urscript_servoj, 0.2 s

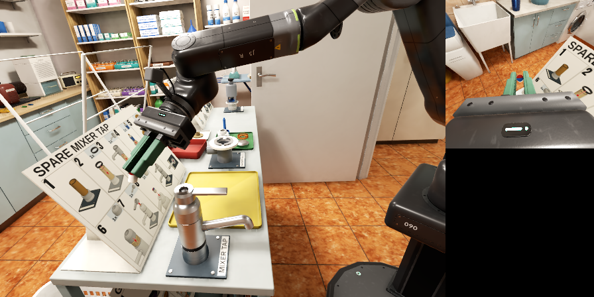R joints 41 50 48 57 56 96, 704 -408 1108, 84 19 -51, 28 -96 10, 14. Torso joints 478. Camera 793 -28 1308, -55 -71 -45, -77 64 -8
servoj([0.7232, 0.8672, 0.8331, 1.0023, 0.9745, 1.6834])
rq_move(222)
set_torso([0.478])

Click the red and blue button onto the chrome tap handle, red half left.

servoj([0.7155, 0.8740, 0.7972, 0.9152, 1.1136, 1.6678])
rq_move(255)
